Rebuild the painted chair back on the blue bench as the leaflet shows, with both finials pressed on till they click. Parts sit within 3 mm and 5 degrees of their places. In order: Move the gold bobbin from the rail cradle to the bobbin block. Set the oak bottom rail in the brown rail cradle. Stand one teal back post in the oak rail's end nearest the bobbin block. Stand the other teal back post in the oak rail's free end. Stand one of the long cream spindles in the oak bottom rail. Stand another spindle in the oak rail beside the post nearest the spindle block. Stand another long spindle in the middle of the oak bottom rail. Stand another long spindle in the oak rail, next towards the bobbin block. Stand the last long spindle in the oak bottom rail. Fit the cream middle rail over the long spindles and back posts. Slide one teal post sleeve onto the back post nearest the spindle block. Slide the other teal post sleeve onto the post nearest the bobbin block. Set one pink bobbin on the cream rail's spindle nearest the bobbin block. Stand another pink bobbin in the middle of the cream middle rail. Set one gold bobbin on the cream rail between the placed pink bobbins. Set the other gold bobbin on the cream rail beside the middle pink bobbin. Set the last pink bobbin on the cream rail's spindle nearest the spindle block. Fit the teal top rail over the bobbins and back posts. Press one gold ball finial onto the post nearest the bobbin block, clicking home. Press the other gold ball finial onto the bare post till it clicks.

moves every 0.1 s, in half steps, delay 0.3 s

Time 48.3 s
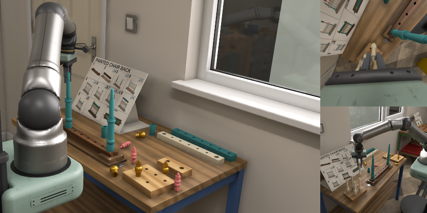C517 R408605664501600500490500400017e412527578

R562498410498462502500
R550504404500462502500
R532514401500462502500
R518524401500464502500
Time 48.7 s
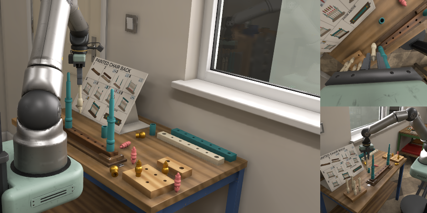C517 R424602646501600499520499402017e421512565

R507538420500474502500
R500542444500486500500
R497536474498494500500
R498520492
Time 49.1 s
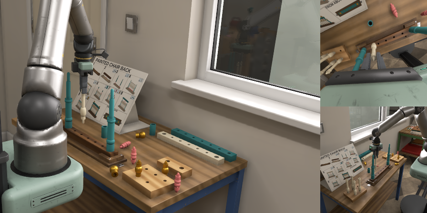C517 R431606625500600500545500411017e426500549

R500510500500500500500
hold
R500500500
hold
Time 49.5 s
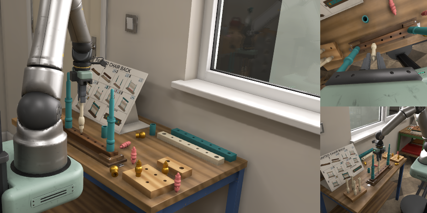C517 R430613620500600500550500413017e426499548

hold
R500504500
R500510502
R500512502500500502500
R500510500
R502510500
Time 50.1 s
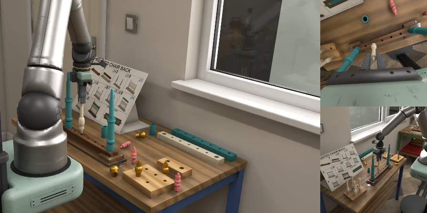C517 R430614620500600500549500413017e426499548

R500510500
R500510500
R500510500
R500510500
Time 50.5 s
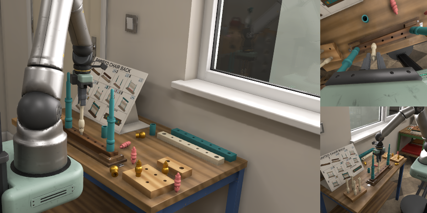C517 R430616620499600500549500413017e427500549

R500510500
R500510500
R500510500
R500506500
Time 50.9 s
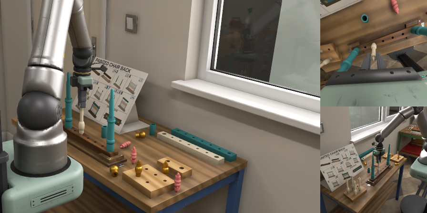C517 R430618620499600500549500413017e427501551

hold
hold
R500502500500500500510
hold
hold
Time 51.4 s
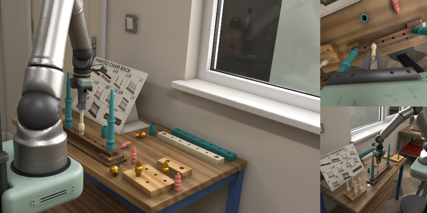C517 R430620620499600500549500413017e427502552

hold
R500496500
R500488500
R500476500
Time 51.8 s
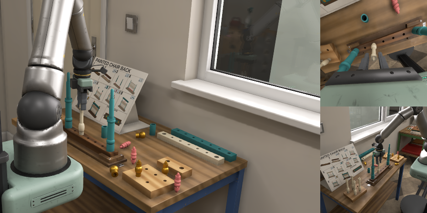C517 R430620620499600500549500413027e427502552

R500460500
R500444506500500500503
R501432524
R498434548500498498500
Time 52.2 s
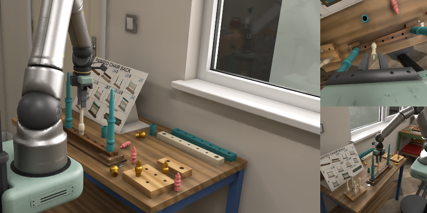C517 R430616620499600500549500413027e427501550

R491450572500496496500
R479468587498494496500
R464486591498490496500
R451498586500484496500
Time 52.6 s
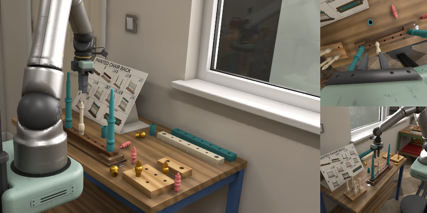C517 R430602627500600500550500414030e427499547

R437508576500480496500
R427514567500480498500
R420518561500482500500
R416520555500484502500
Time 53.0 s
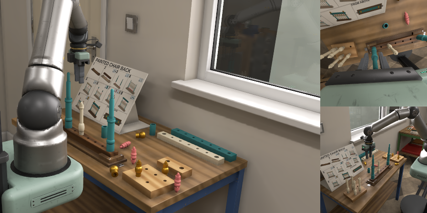C517 R421599647503600499558497419030e424508560

R412522549500486504500
R410524544502490504500
R410526542502496504500
R418528537502500504500
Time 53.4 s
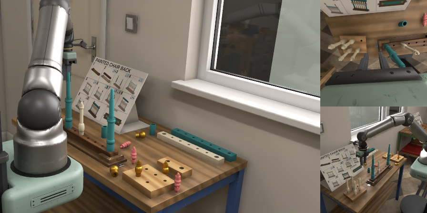C517 R403603660503600499569497427030e417520573

R437526528502502502500
R459522516
R482516507
R496510502
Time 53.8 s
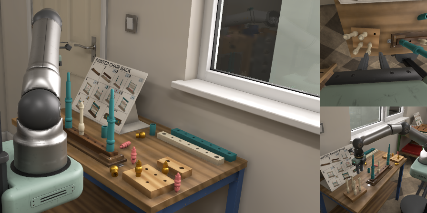C517 R385609668500600499571499429030e408534581

hold
hold
R500500500
hold
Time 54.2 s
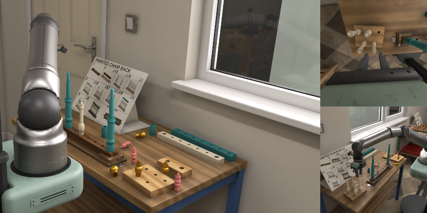C517 R381612670501600500570500429030e405539584

R500504500
R502514500
R502526500
R500536500
R500540500
R500534500
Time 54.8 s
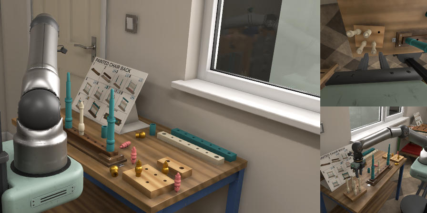C517 R381614670500600500570500429030e405539584

R500522500
R500510500
R500502500500500500470
R500500500
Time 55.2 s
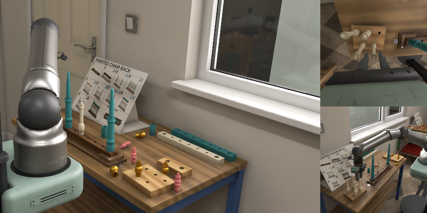C517 R381621670500600500570500429030e405542585

hold
hold
R500498500
R500492500
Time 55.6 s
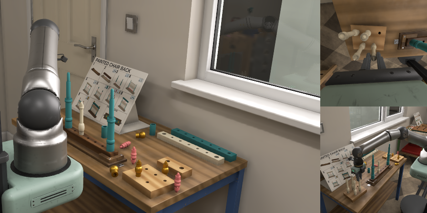C517 R381623670500600500570500429017e405542585

R500484500
R500472500
R502462500
R506454496500502500500
R522448493500508500500
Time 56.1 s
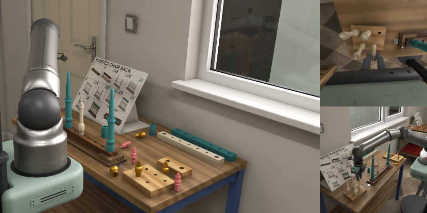C517 R381621670500600500570500429017e405542585

R551446484498520500500
R575454475498530498500
R587464469498538496500
R593472466498544496500
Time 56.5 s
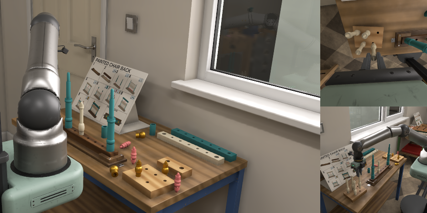C517 R383611669501600500568500427017e406537583

R594482462498546498500
R592488456500546498500
R588494449500546498500
R578500439502546500500
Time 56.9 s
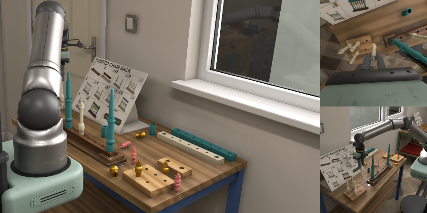C517 R402603663502600499545498411017e413525576

R563506426502546500500
R539514416502546502500
R510524410502544502500
R487532417500538502500
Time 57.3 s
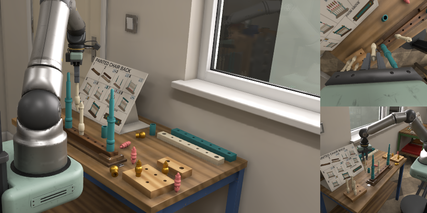C517 R421602651502600499511498401017e420513566

R476538441500524502500
R481538469500512500500
R490528488
R498516496
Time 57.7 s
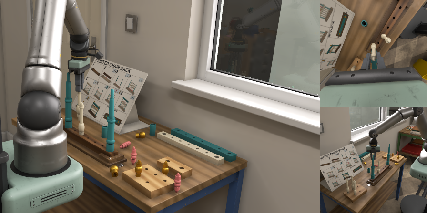C517 R424607632500600500478500402017e420503554

R500506500
hold
hold
hold
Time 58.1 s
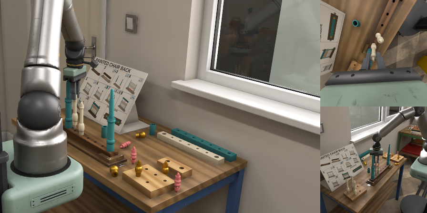C517 R422613628500600500473500404017e418503553

R500502500
R500506500
R500510500500500502500
R500510500
R502510500
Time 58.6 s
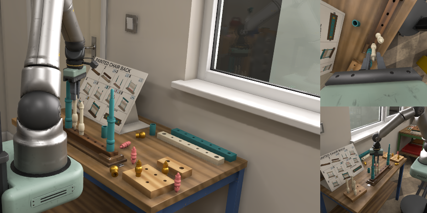C517 R422613628500600500473500404017e418503554

R500510500
R500510500
R500510500
R500510500
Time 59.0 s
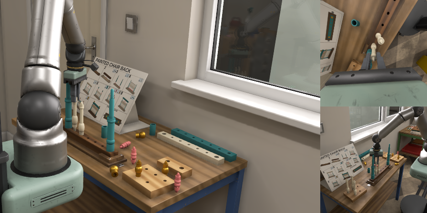C517 R422616628499600500473500404017e418504555

R500510500
R500510500
R500510500
R500508500
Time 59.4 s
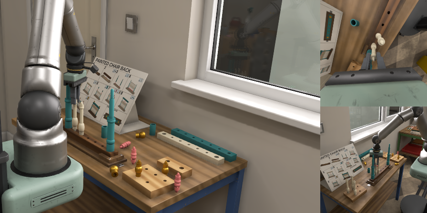C517 R422618628499600500473500404017e418505556

R500504500
hold
hold
R500500500500500500510
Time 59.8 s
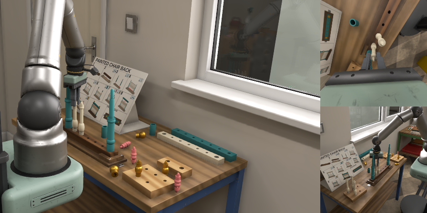C517 R422620628499600500473500404017e418505557

hold
hold
hold
R500496500
R500488500
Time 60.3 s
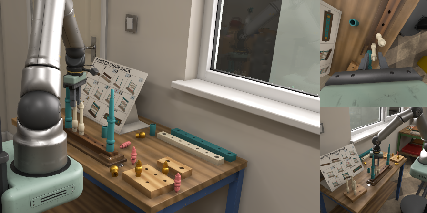C517 R422620628499600500473500404027e418505557

R502474500
R502456500
R504442508500502500503
R515432529500510502500
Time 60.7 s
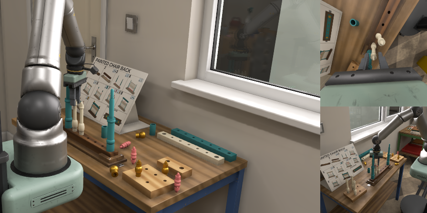C517 R422618628499600500473500404027e418505556

R522438555502518504500
R515456581502528506500
R496476596502534506500
R472494599504536506500
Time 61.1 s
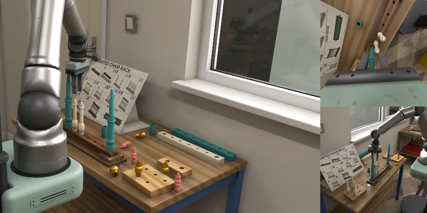C517 R424605633498600500468500405030e419502553

R448504592506536508500
R431512583508536508500
R423518577508536506500
R419522571508536506500
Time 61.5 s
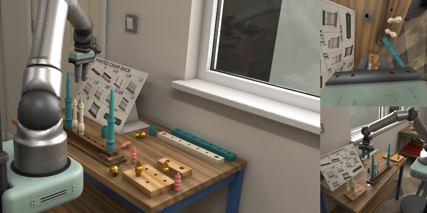C517 R421600653494600503445499416030e419511564

R417524569510536508500
R417526569510536506500
R425528563508530504500
R440528550506518504500
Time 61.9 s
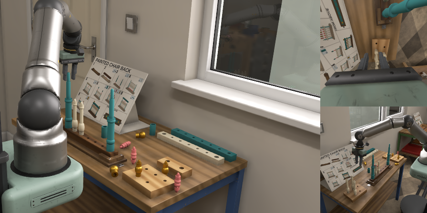C517 R404604670490599511425500434030e412523575

R461522532504510502500
R481516517
R496512506
hold
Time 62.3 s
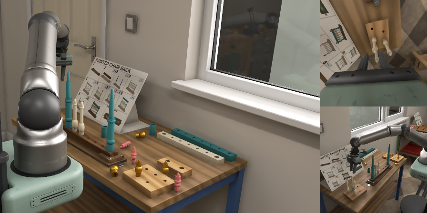C517 R390610682490598517414500450030e404537582

hold
hold
R500510500
R500522500
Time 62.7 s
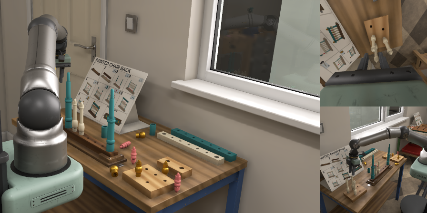C517 R389612683490598518413500451030e403541584

R498536500
R498542500
R500538500
R502526500
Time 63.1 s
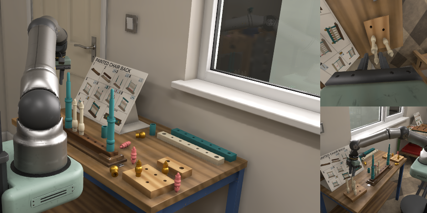C517 R389615683490598518413500451030e403541584

R500514500
R500504500502500500470
hold
R500498498500500500500
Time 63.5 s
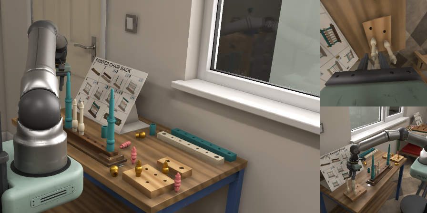C517 R389622683490598518413500451030e403543585

hold
hold
R500494500
R500486500
R500474500
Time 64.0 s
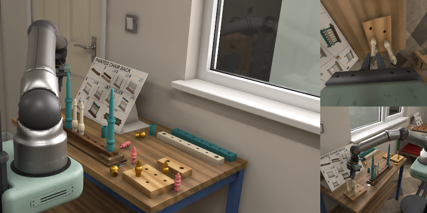C517 R389622683490598518413500451017e403543585

R502462500
R508450492500498500500
R521446483500492500500
R544450462498478500500
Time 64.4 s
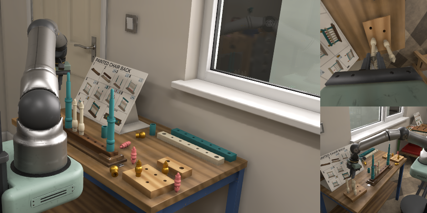C517 R388619683490598518413500451017e403542585

R564458441498462498500
R577468429498450498500
R579478427496444498500
R579486425494442498500
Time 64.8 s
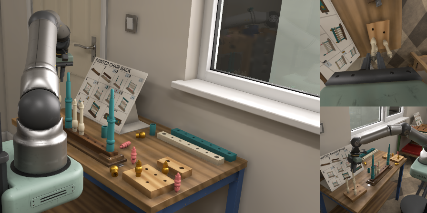C517 R393609679489598517417500444017e406533580

R579488423494440498500
R579492421496440500500
R577496421498442500500
R575500419498442502500
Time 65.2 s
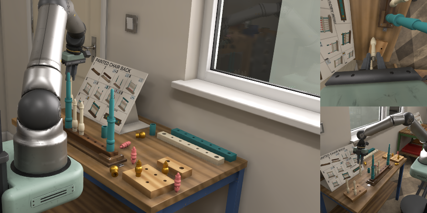C517 R411603663485598510447500415017e418518571

R571502417498442502500
R566504413498442504500
R554508406500442504500
R540516400500444502500
